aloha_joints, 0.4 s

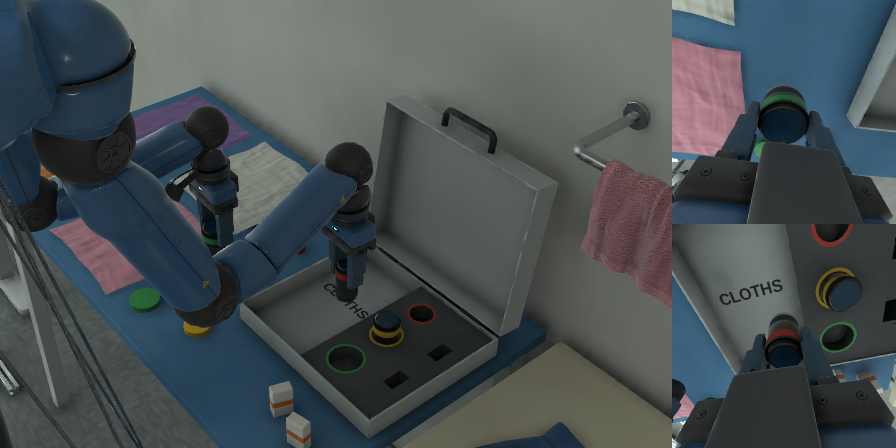R joints -12 17 91 0 -108 12, 526 -119 129, -1 0 -100, 0 -100 0, 39. L joints -12 -1 110 0 -109 12, 417 143 107, 0 0 -100, 0 -100 0, 55. Torso joints 741. Base. Camera -222 -1116 1198, 47 64 -61, 81 -59 0
[-0.213, -0.014, 1.918, 0.002, -1.906, 0.213, 0.59, -0.214, 0.305, 1.582, 0.000, -1.892, 0.214, 0.42, 0.741, 0.000, 0.000, 0.000]

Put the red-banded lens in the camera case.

[-0.214, -0.014, 1.921, 0.002, -1.908, 0.214, 0.53, -0.120, 0.490, 1.300, -0.002, -1.791, 0.120, 0.36, 0.741, 0.000, 0.000, 0.000]
